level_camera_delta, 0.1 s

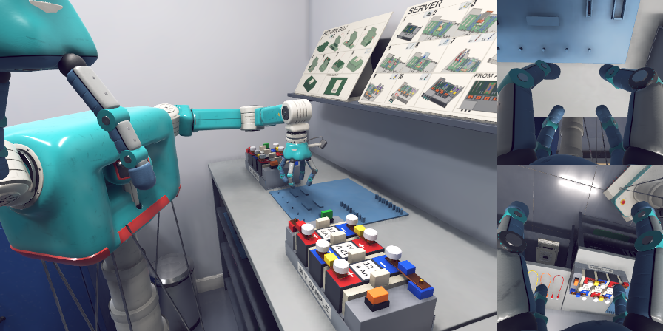R -150 66 207, -1 100 0, 27 0 96, 126, tips 0 -73 123, 72 0 123, 0 72 123, -72 0 123. L 129 339 813, 0 100 0, 87 0 -49, 60, tips 0 36 123, 37 0 123, 0 -37 123, -37 0 123. Base. Camera 1341, -2 32 95, 100 7 0

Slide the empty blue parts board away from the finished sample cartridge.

R500500500i500500500m500500500r500500500 L493494493500500500501t500500500i500500500m500500500r500500500 B500500500
